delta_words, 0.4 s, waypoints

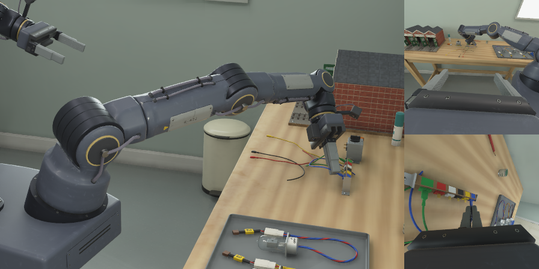R 333 594 1371, 14 71 -69, 18 -70 -69, 2. L -325 382 1578, 91 34 -23, -26 3 -97, 110. Camera 1504, 1 35 94, 100 -3 0

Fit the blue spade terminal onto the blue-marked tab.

R right 0 tipaway 0 open 15 L right 0 tipaway 0
